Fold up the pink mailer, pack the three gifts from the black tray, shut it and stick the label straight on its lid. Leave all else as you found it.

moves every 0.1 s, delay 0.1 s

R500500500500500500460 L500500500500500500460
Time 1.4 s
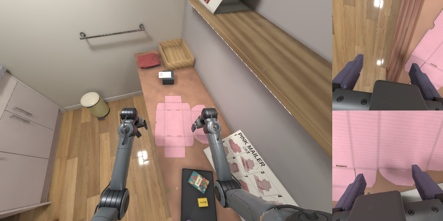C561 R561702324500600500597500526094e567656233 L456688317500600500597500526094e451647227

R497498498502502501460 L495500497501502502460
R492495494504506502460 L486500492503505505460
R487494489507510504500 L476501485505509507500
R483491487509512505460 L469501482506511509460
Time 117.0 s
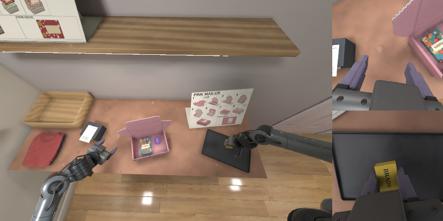C560 R603701300503599515598500481037e644582255 L416678294509577563586526455076e394632176

R446496502507494498500e486521519
R446495503507494500500
R447496501507494501500
R446496501504494502500
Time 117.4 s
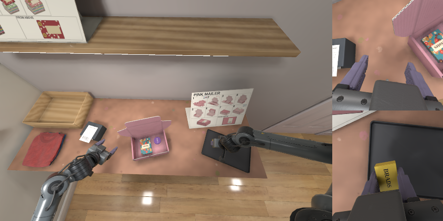C560 R579699301503597526599500490037e639591262 L416678294509577563586526455076e394632175

R445496501501494502500
R445495501500494502500
R446496500500494502500
R446496500499494502500e464523524
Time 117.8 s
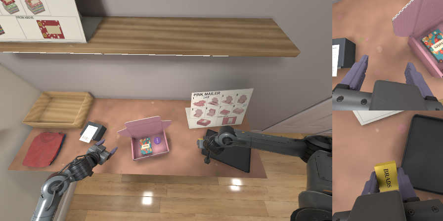C560 R555698301498596529600503499037e628603270 L416678294509577563586526455076e394632175

R446496500499494502500e461520524
R446495501499494502500e458520522
R447496499499494502500e456518519
R446496498499494502500
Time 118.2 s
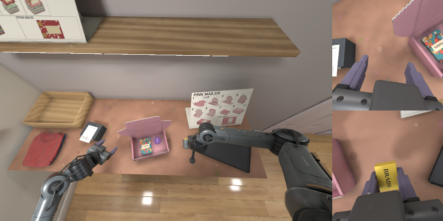C560 R531696301492596528599506509037e611613280 L416678294509577563586526455076e394632176

R447496496498495501500
R447496494496495499500e444509516
R448497491494495497500e438496522
R451500491494496496500e437490521
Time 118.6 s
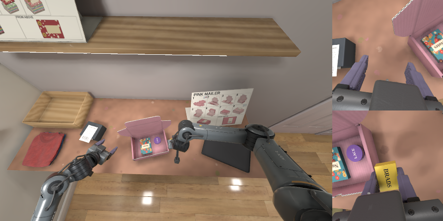C560 R507694300489597524598507517037e589619287 L416677294509577563586526455076e394632176

R457506492494496495500e443495510
R471522493494497495500e458505498
R486537496495499495500e473511492
R497546498497500497500e487514489
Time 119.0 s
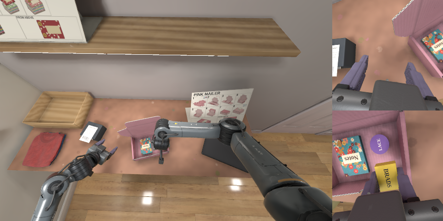C560 R489698296495599514598502522037e565617292 L416678294509577563586526455076e394632176

R500544500e495513489
R501531500
R501516500
R500506500
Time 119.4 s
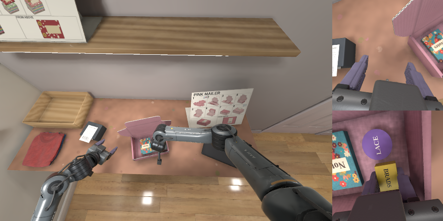C560 R488716296498599511598500522037e560622288 L416678294509577563586526455076e394632176

hold
hold
R500500500500500500511
hold
hold
